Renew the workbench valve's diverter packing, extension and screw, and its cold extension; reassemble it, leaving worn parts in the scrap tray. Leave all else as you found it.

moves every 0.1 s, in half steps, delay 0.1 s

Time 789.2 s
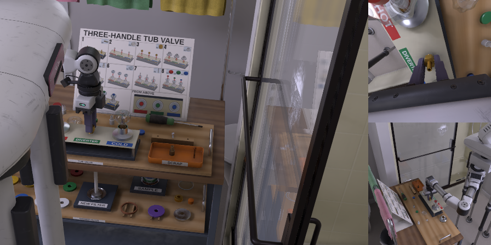C531 R440693555500600500519500598021e350642542

hold
hold
R500500500500500500500
hold
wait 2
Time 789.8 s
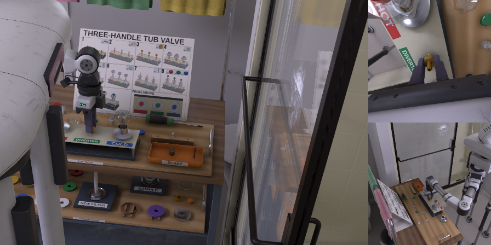C531 R440693555500600500518500598021e350642542

R500500500500500500510
hold
hold
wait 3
R500500500500504500500
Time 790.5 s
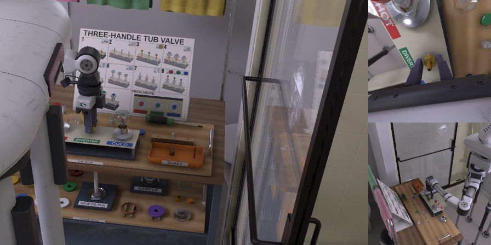C531 R440693555500600500518500598031e350642542

R498500501500538500500
R498500501500580500500
R498500501498602501500
R501500502498606501500
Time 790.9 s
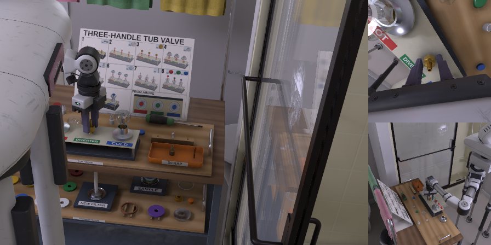C531 R440693555500600500554500584031e350641542

R501500502500608500500
R500500500499608498500
R500500500499608498500e495502498
R500500500499608498500
